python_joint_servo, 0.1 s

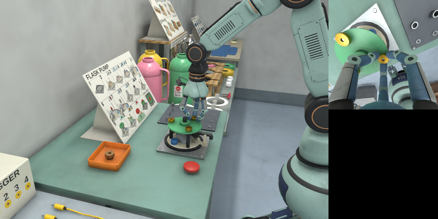R joints 7 6 116 2 46 142, 385 -52 101, 1 -1 -100, -87 -49 -1, 21, tips 0 -18 147, 16 7 146, -16 10 147. Torso joints 189. Base. Camera 222 915 568, 26 -87 -41, -96 -29 1
arm.servo_j([0.130, 0.113, 2.026, 0.028, 0.810, 2.484])
arm.gripper.move(0.021)
arm.move_thumb(0.000, -0.018, 0.147)
arm.move_index(0.016, 0.007, 0.146)
arm.move_middle(-0.016, 0.010, 0.147)
torso.move(0.189)
base.move(0.000, 0.000, 0.000)

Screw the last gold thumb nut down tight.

arm.servo_j([0.132, 0.113, 2.022, 0.031, 0.817, 2.875])
arm.gripper.move(0.005)
arm.move_thumb(0.000, -0.009, 0.142)
arm.move_index(0.003, 0.007, 0.140)
arm.move_middle(-0.008, -0.003, 0.140)
